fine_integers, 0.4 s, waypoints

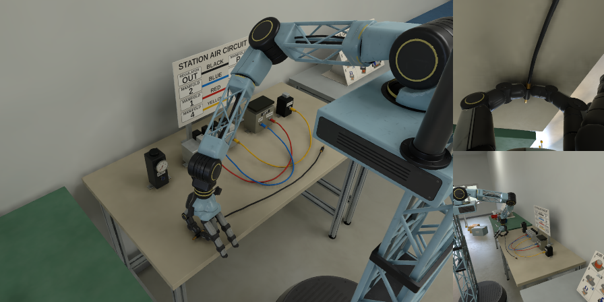R 437 395 4, -7 17 -98, -98 -22 3, 5, tips 0 -16 157, 30 127 155, 0 12 159, -30 126 156. Base. Camera -213 828 1008, 59 -50 -63, -65 -76 0
43737,39458,375,-23730,19069,2377,532,0,-1641,15698,3035,12652,15499,0,1221,15873,-3034,12574,15559,0,0,0

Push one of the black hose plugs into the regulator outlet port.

43665,39461,2562,-23593,19194,2348,0,0,66,14667,3034,12707,15431,0,-1420,14130,-3034,12583,15564,-32,0,-1
